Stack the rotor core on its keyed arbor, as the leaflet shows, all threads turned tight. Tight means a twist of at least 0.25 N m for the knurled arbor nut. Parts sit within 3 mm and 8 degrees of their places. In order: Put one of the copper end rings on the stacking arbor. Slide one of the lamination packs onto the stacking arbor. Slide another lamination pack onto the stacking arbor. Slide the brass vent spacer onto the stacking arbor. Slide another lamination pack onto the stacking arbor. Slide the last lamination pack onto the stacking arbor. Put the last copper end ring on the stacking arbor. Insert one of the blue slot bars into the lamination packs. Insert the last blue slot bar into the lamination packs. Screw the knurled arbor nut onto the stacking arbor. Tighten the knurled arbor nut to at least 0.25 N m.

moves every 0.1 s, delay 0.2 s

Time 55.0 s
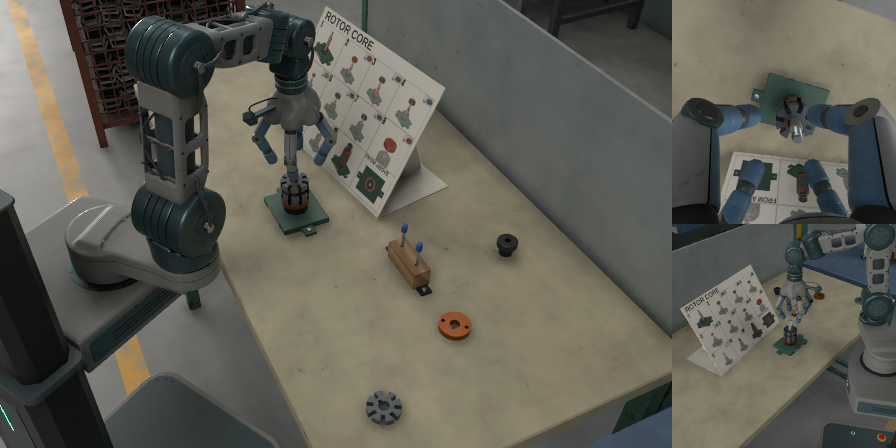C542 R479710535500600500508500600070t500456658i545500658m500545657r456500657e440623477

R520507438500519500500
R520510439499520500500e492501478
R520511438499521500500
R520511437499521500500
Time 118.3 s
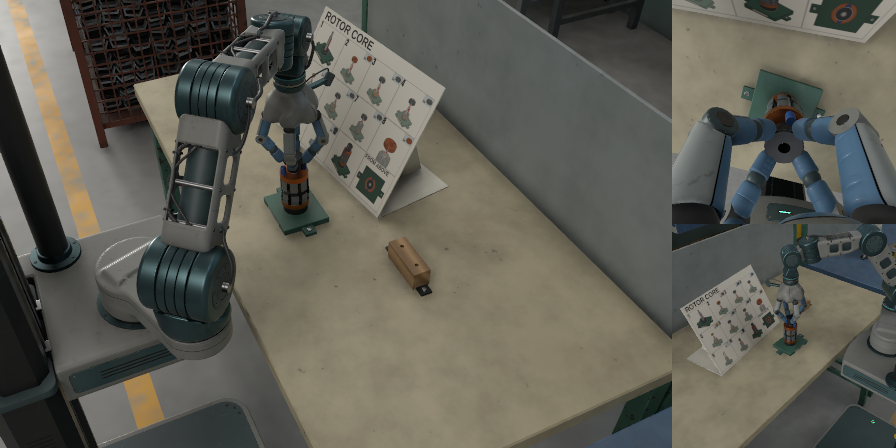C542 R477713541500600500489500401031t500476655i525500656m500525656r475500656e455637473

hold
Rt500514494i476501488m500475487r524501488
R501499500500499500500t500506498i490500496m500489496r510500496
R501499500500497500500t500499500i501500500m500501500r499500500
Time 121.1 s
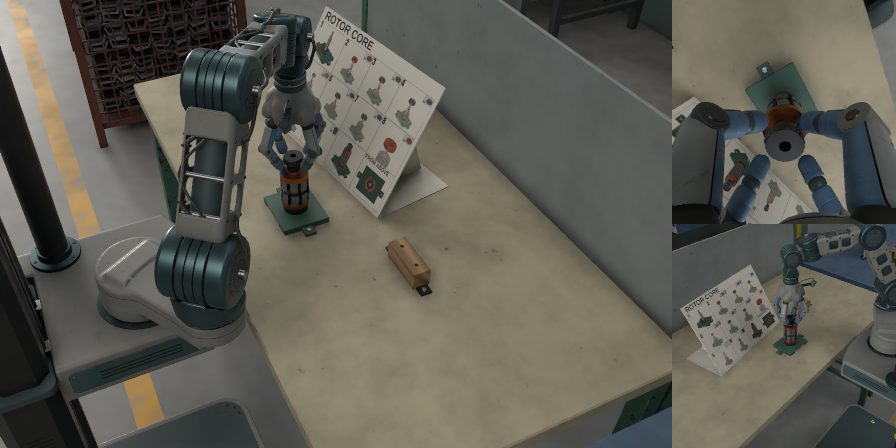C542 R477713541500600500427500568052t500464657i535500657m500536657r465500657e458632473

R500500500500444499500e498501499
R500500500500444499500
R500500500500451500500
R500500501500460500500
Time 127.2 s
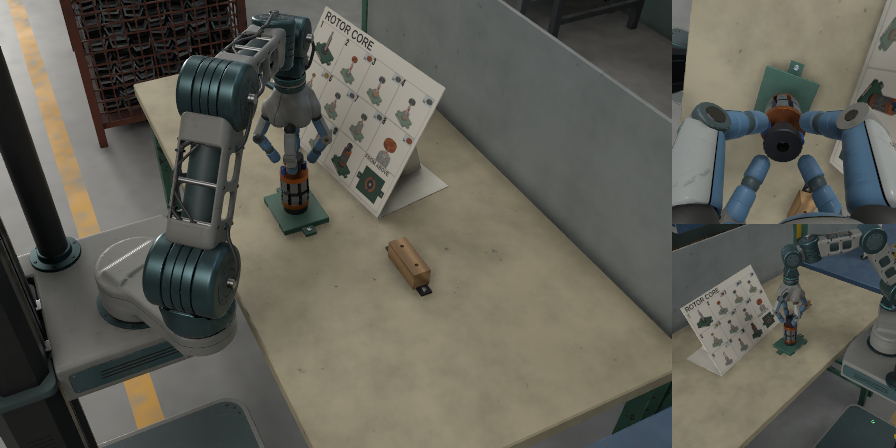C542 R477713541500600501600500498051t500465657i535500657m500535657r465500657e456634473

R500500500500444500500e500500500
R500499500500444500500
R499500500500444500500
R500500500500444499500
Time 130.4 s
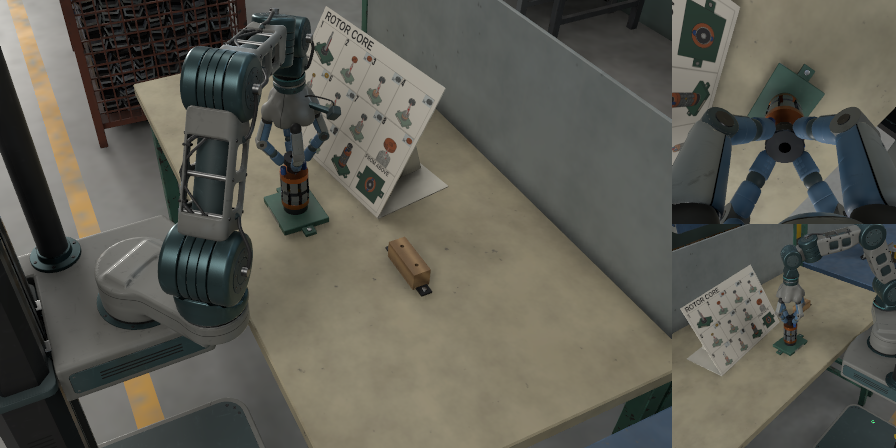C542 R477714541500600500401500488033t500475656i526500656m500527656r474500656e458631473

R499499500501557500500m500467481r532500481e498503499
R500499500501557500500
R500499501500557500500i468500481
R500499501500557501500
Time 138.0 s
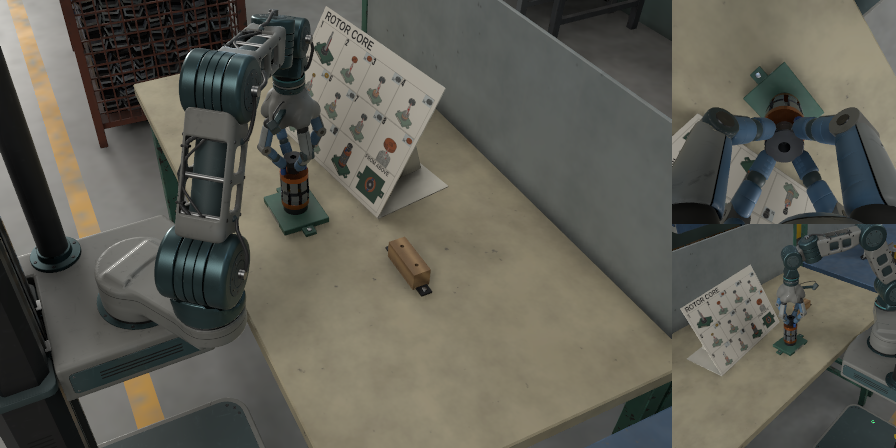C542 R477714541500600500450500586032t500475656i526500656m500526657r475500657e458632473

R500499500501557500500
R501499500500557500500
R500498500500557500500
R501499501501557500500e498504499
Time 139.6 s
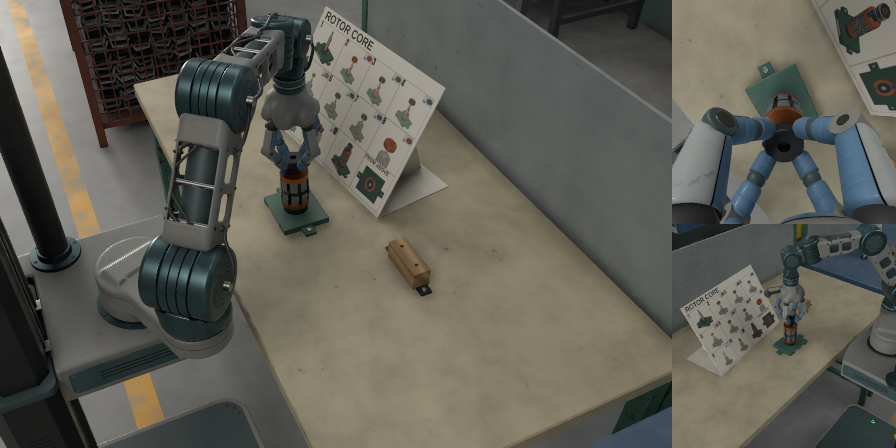C542 R477714541500600500567500426032t500475656i526500657m500526657r474500657e456636473

hold
Rt500516492i476500487m499473486r526500486
Rt500506497i491500496m500491496r509500496
Rt500499500i501500500m500501500r499500500
Rt500497500i503500500m500503500r497500500
Rt500496500i505500500m500505500r496500500
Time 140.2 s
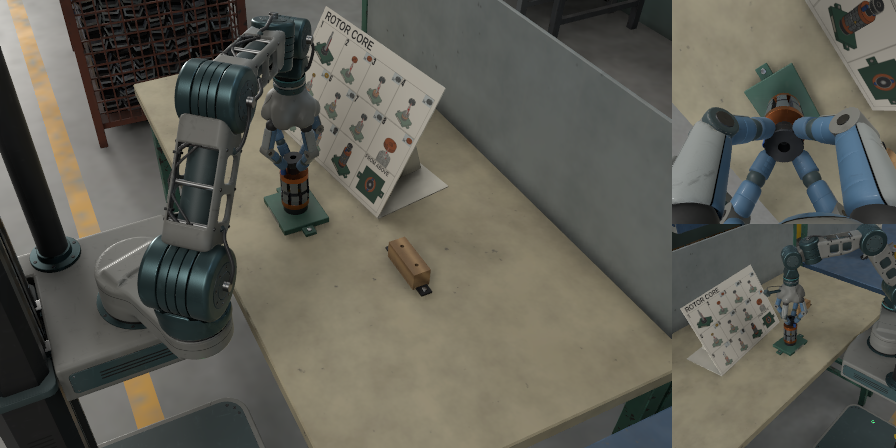C542 R477714541500600500564500423033t500474656i526500657m500526657r474500657e456636473

R500499500t500493500i508500500m500508500r493500500
Rt500493500m500506500r493500500
Rt500496500r496500500
R499499500
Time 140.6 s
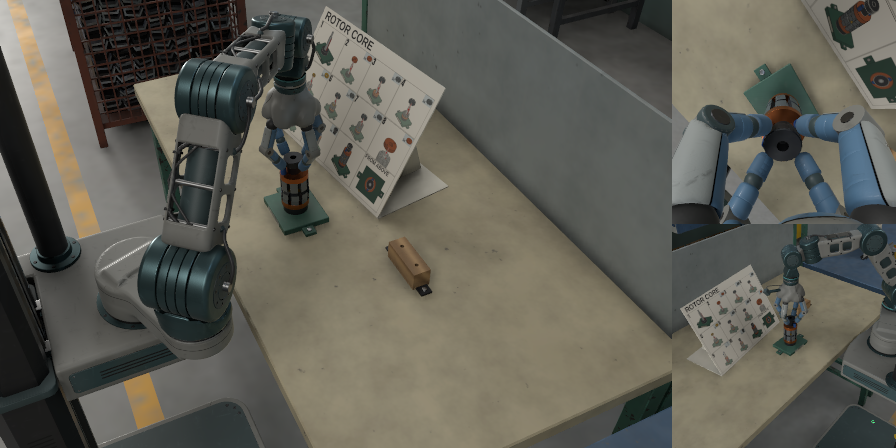C542 R477714541500600501563500422044t500469657i531500657m500532657r469500657e456636473

R499492500t500500501
R500482500
R500471499
R498464497
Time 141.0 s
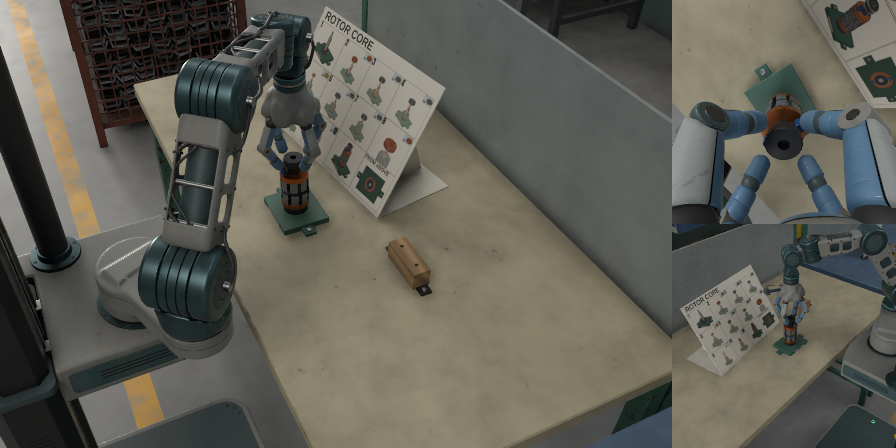C542 R477712541500600501563500422052t500464657i536500657m500535657r465500657e456635473

R492469490
R485480482
R480490476
R479497474e488487473
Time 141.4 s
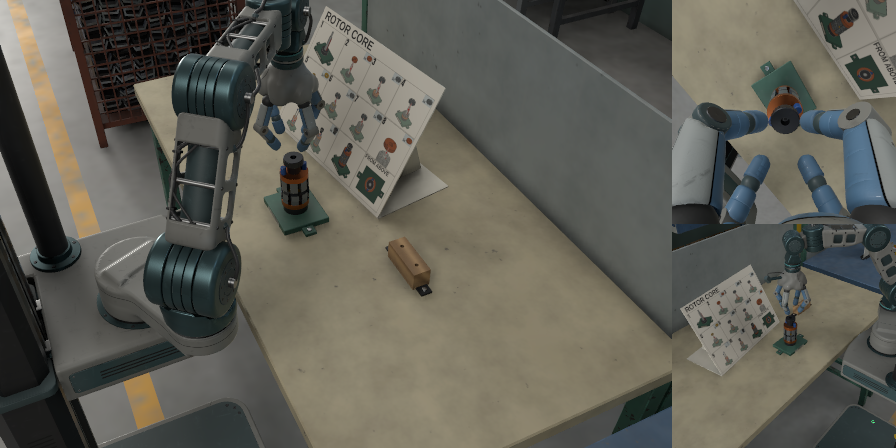C542 R475699539500600501563501422052t500464658i536500657m500535657r465500657e455632469

R483500478499500500500e493488478
R489500486e498491486
R494500493
R498500498
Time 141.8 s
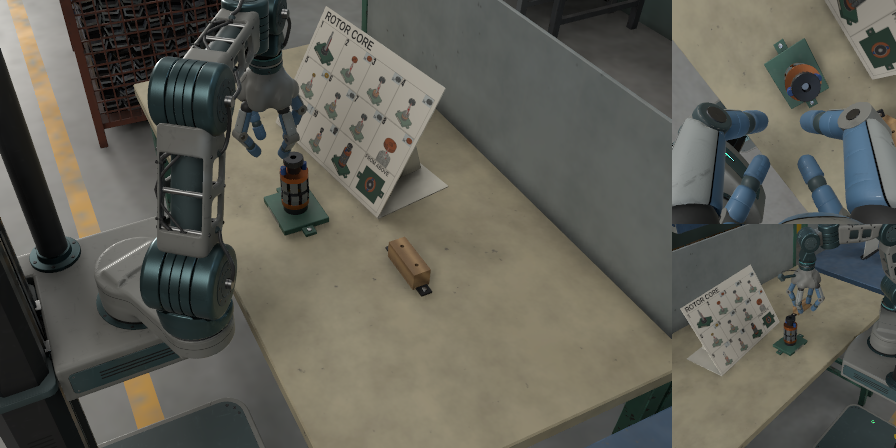C542 R467697529501600501563500422052t500464658i536500657m500535657r465500657e450627459

hold
hold
hold
hold
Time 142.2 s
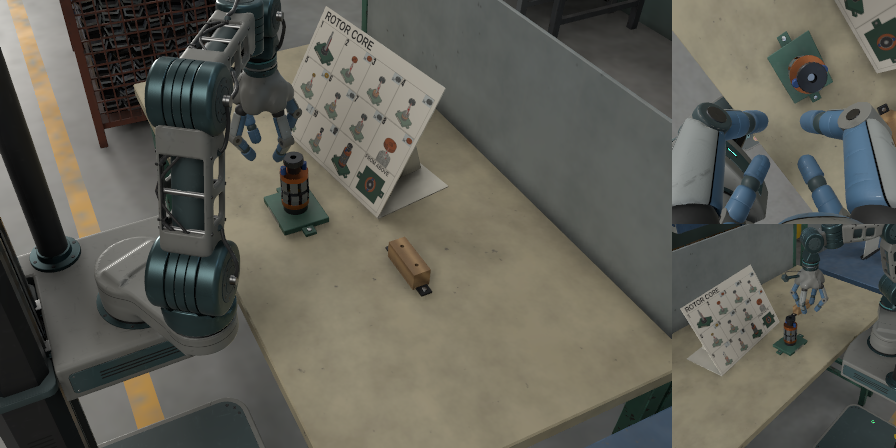C542 R466697527500600500563500422052t500464658i536500657m500535657r465500657e450626457

hold
hold
hold
hold
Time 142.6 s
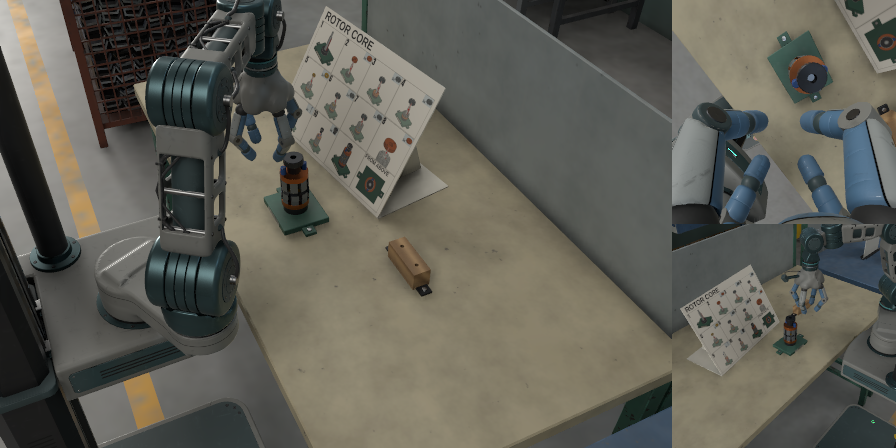C542 R466697527500600500563500422052t500464658i536500657m500535657r465500657e450626457

hold
hold
hold
hold
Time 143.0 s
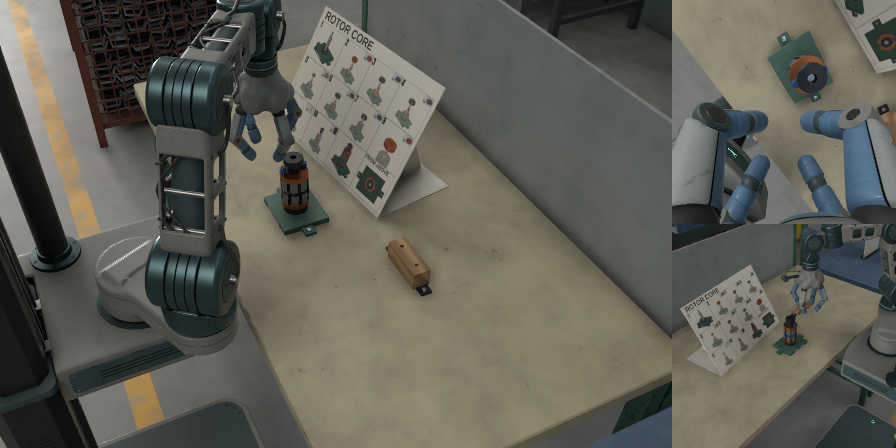C542 R466697527500600500563500422052t500464658i536500657m500535657r465500657e450626457

done
